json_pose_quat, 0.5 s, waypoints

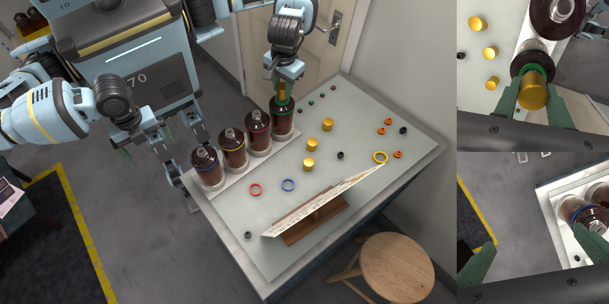R 356 -86 287, 0 0 -100, 0 100 0, 110. L 353 347 246, 0 0 -100, -96 -27 0, 35. Base. Camera 863 -2 910, -51 13 -85, 45 88 -14
{"right": {"position": [0.356, -0.086, 0.287], "rotation": [0.002, -0.001, -1.000, -0.002], "gripper": 0.110}, "left": {"position": [0.353, 0.347, 0.246], "rotation": [0.002, 0.798, -0.603, 0.001], "gripper": 0.035}, "base": [0.000, 0.000, 0.000]}

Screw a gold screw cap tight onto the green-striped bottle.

{"right": {"position": [0.355, -0.086, 0.288]}, "left": {"position": [0.353, 0.347, 0.242], "gripper": 0.025}}
